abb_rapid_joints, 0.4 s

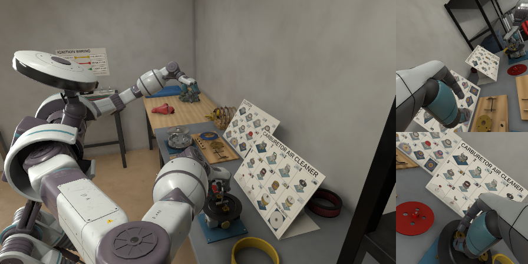R joints 132 70 -111 136 -134 63 -107, 613 -231 127, 10 1 -100, 99 11 10, 7, tips 24 39 153, 27 76 155, 9 56 79. L joints 85 65 -29 83 118 -78 -48, 748 449 308, 18 -35 -92, -44 81 -39, 12, tips 22 -35 153, 23 -81 155, 9 -54 92. Torso joints 423. Base. Camera 275 -925 774, 31 85 -43, 94 -35 -1
T_ROB_R: MoveAbsJ [132.0,70.4,-111.1,136.3,-133.8,62.5,-107.3], vmax, fine, tool0;
T_ROB_R: g_MoveTo 6.8;
T_ROB_R: Set_thumb [24.5,38.7,153.0];
T_ROB_R: Set_index [27.5,75.6,154.5];
T_ROB_R: Set_middle [9.0,56.1,78.8];
T_ROB_L: MoveAbsJ [84.7,64.9,-29.1,83.4,117.7,-77.5,-48.3], vmax, fine, tool0;
T_ROB_L: g_MoveTo 12.2;
T_ROB_L: Set_thumb [21.6,-34.8,152.8];
T_ROB_L: Set_index [23.4,-80.6,154.5];
T_ROB_L: Set_middle [8.9,-54.1,92.4];
Set_torso [423.2];
Set_base [0.0,0.0,0.0];

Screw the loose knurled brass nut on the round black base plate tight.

T_ROB_R: MoveAbsJ [131.6,70.4,-110.7,136.6,-134.9,66.4,-103.3], vmax, fine, tool0;
T_ROB_R: g_MoveTo 0.0;
T_ROB_R: Set_thumb [24.8,71.8,139.6];
T_ROB_R: Set_index [29.4,44.4,140.4];
T_ROB_R: Set_middle [9.0,56.2,78.8];
T_ROB_L: MoveAbsJ [84.9,64.9,-29.2,83.8,117.4,-77.4,-47.9], vmax, fine, tool0;
T_ROB_L: g_MoveTo 12.5;
T_ROB_L: Set_thumb [21.8,-35.0,152.8];
T_ROB_L: Set_index [23.2,-80.8,154.5];
T_ROB_L: Set_middle [8.8,-54.4,92.3];
Set_base [-0.1,0.1,0.0];
